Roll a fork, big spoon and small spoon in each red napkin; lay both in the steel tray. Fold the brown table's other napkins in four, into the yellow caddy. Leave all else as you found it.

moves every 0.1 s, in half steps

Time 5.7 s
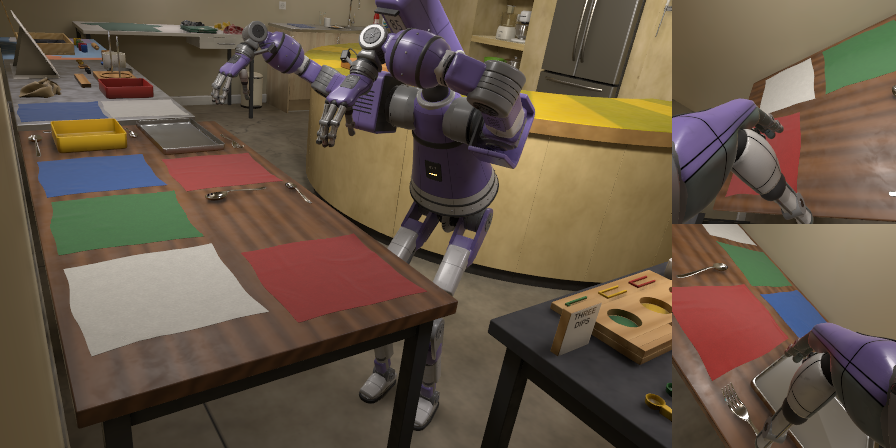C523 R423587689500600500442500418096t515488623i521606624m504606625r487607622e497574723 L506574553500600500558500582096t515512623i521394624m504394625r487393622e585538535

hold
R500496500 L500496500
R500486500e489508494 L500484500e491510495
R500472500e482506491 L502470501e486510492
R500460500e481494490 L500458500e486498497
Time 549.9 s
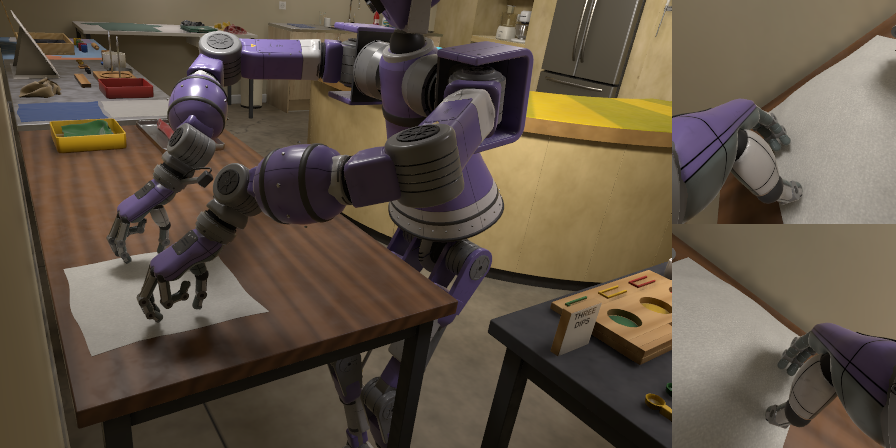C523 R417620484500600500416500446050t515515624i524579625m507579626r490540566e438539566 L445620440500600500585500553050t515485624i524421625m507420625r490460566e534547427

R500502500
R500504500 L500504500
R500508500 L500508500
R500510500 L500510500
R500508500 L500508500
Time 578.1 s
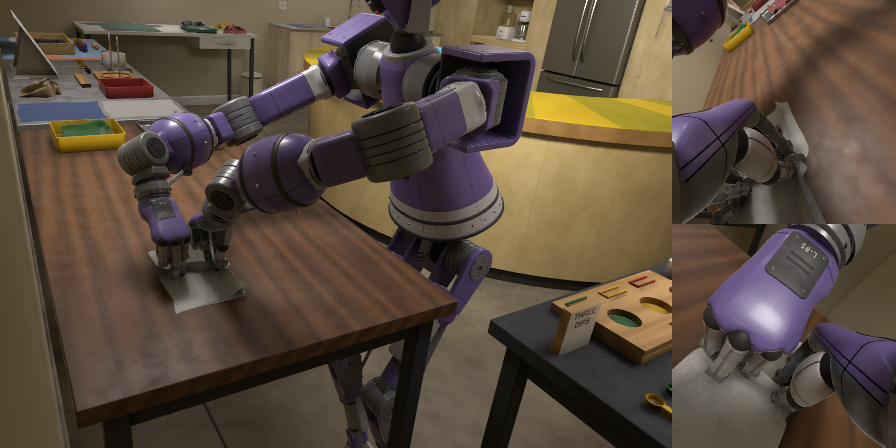C523 R436622473501600500558500418000t515535625i524548625m506551626r490540559e449571556 L451622484500600500558500418000t514462625i524448625m507447625r490459559e523542433

Rr500501498
Rr500501498 Lr500499498
L501510498r500499499
Rr500501499 Lr500499499
Rr500501499 Lr500499499
L501508498
R499510502
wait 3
L501510498
R499508502
hold
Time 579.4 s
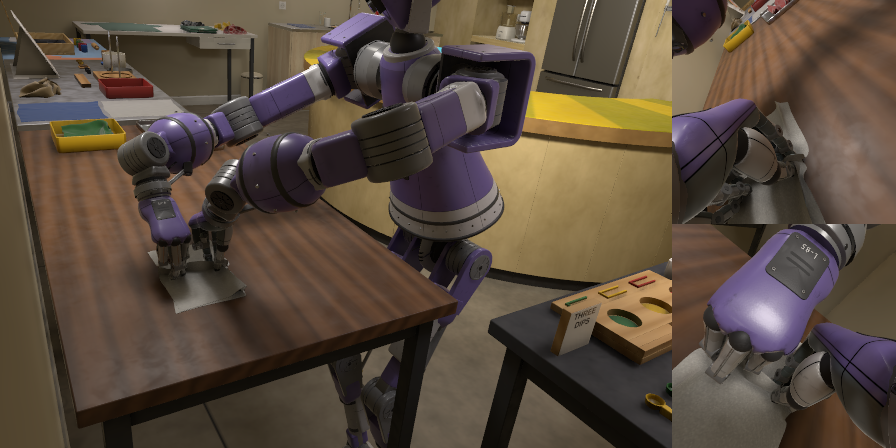C523 R436622473500600500558500418000t515535625i524548625m506551626r490543556e449572557 L451622484500600500558500418000t514462625i524448625m507447625r490457556e523542433

L501508498
R497510501
hold
hold
R499508502
hold
L503510499
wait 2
R497506501 L502504496
R497502501499500502500 L502500496501500498500
R499498502 L501494498
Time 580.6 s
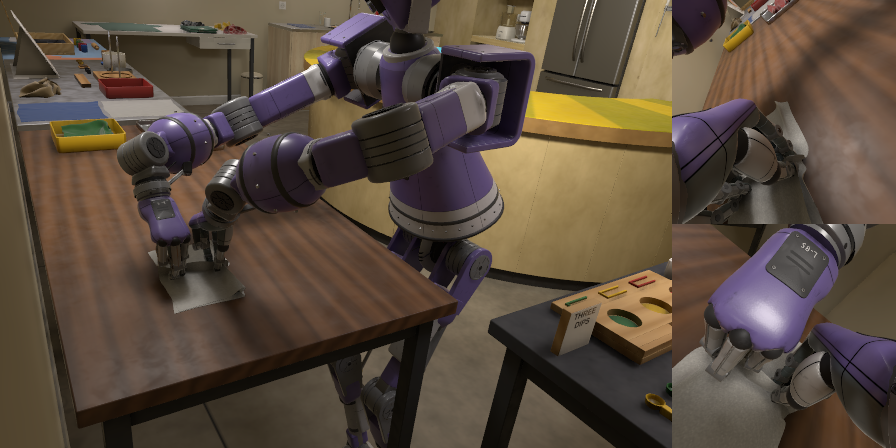C523 R435622473500600500558500418000t516536625i524548625m506550626r490543556e449572557 L452622484500600500558500418000t514462625i524448625m507447625r490457556e523542433

R499494502 L500490500
R500488500 L500486500
R500482500 L500482500
R500480500 L500480500
R500478500 L500478500
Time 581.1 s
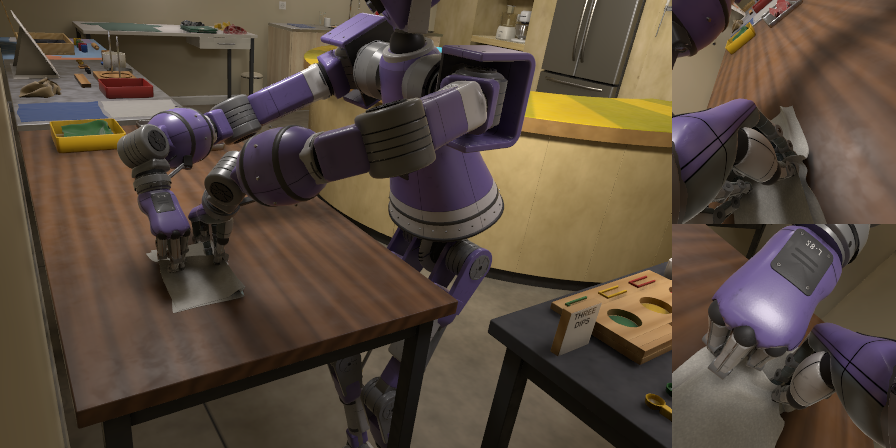C523 R435619473500600500558500418000t515537625i524548625m506549625r490543556e448570558 L452619483500600500558500419000t514462625i524448625m507447625r490457556e524540432

R500478500 L500478500
R500478500 L500478500
R500480500 L500480500
R500480500 L500480500
R502484501 L500484500
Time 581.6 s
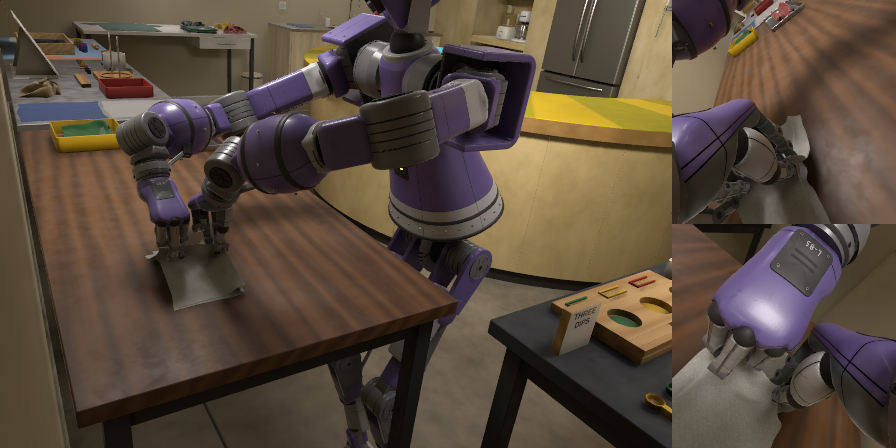C523 R435612473500600500558500418000t515537625i524548625m506549625r490543556e447568558 L452612483500600500558500418000t514462625i524448625m507447625r490457556e525537431

R500486500 L500486500e500486500
hold
R500498500
hold
hold
L500500500
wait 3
